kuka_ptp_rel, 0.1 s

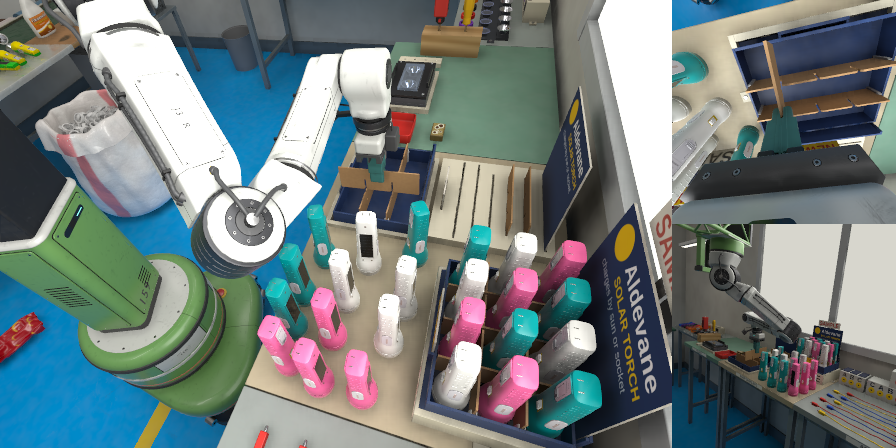R joints 69 58 -115 136 47 -98 92, 676 5 93, 5 -3 -100, 36 93 0, 2. Torso joints 525. Base. Camera 614 -548 630, -5 63 -78, 99 -6 -11

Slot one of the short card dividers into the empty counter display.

PTP_REL {A1 0.12, A2 -0.22, A3 -0.55, A4 -0.51, A5 -0.55, A6 0.47, A7 -0.25}
GRIP(2.9)
